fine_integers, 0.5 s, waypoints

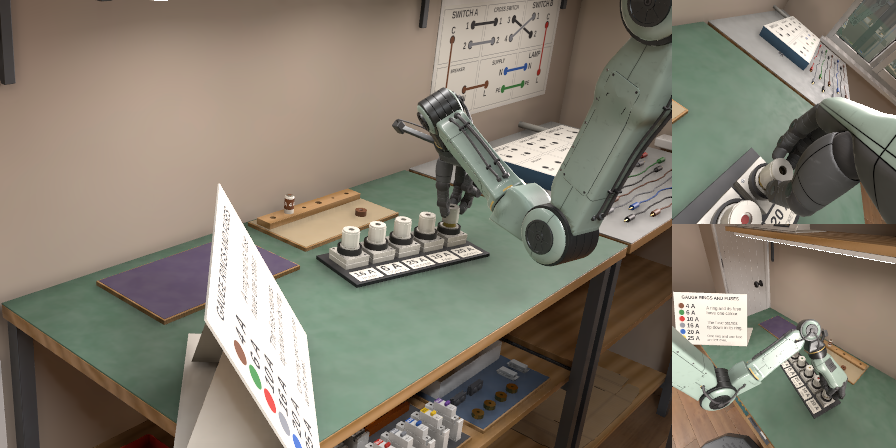R 479 -307 88, 1 -1 -100, -18 -98 1, 24, tips 20 34 149, 31 78 150, 8 77 150, -14 52 67. Base. Camera -130 1282 723, 45 -81 -38, -86 -51 8
47870,-30660,8849,31200,-2803,131,2444,2001,3413,14851,3089,7791,14976,819,7743,15004,-1425,5202,6744,0,0,0

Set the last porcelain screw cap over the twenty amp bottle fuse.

47819,-30702,8753,31065,-4562,-15,1022,2027,3801,14755,3091,7587,14875,835,7523,14896,-1377,5133,6753,2,-1,-2
